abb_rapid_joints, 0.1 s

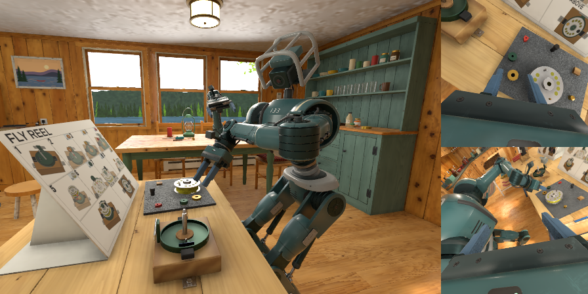R joints 44 44 6 128 -54 93 2, 291 -157 287, -4 90 -43, 97 -7 -23, 110. L joints 86 49 -90 131 -133 98 102, 454 204 71, 60 23 -77, 38 -93 1, 47. Torso joints 275. Base. Camera 547 861 305, -23 -96 -18, -97 23 1
T_ROB_R: MoveAbsJ [43.9,43.9,5.8,128.5,-54.2,93.1,1.6], vmax, fine, tool0;
T_ROB_R: g_MoveTo 110.0;
T_ROB_L: MoveAbsJ [86.3,49.1,-90.4,131.0,-133.1,97.7,101.7], vmax, fine, tool0;
T_ROB_L: g_MoveTo 47.4;
Set_torso [274.8];
Set_base [0.0,0.0,0.0];

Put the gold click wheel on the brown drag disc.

T_ROB_L: MoveAbsJ [86.4,53.7,-90.3,132.8,-133.7,90.8,93.5], vmax, fine, tool0;
Set_base [-0.1,0.0,0.0];
